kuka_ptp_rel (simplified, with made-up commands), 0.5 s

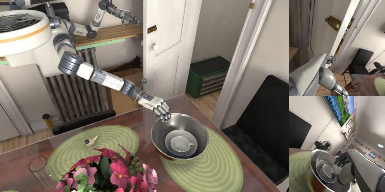R joints 19 103 -55 90 5 -44 121, 378 -681 168, 30 -49 -82, 43 -70 57, 27, tips 14 26 125, 21 68 125, 4 68 125, -12 69 121, -28 70 109. L joints 55 24 -20 111 53 -84 78, 511 27 349, 12 -83 -54, -98 -17 4, 96, tips 15 12 123, 21 -106 124, 4 -106 125, -13 -107 122, -28 -104 102. Torso joints 620. Camera 34 -1181 807, 33 69 -65, 90 -43 0

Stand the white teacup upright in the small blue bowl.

R: PTP_REL {A1 0.65, A2 1.88, A3 -4.38, A4 14.35, A5 -5.58, A6 -17.67, A7 7.86}
R: GRIP(37.8)
R: SET_thumb({thumb_x 0.9, thumb_y -5.6, thumb_z 0.0})
R: SET_index({index_x 0.0, index_y 4.9, index_z 0.0})
R: SET_middle({middle_x 0.0, middle_y 4.9, middle_z 0.0})
R: SET_ring({ring_x 0.0, ring_y 5.0, ring_z 0.1})
R: SET_little({little_x 0.0, little_y 4.9, little_z 0.0})
